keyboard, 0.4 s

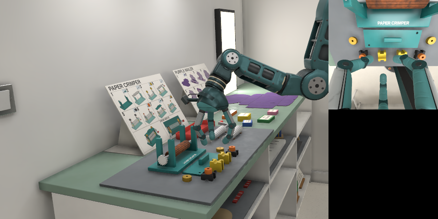R 132 306 1041, 0 100 0, 86 0 51, 54, tips 0 -35 152, 31 18 153, -31 18 152. Base. Camera 1277, -1 19 98, 100 7 0

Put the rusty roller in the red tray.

> a63 r27 w51
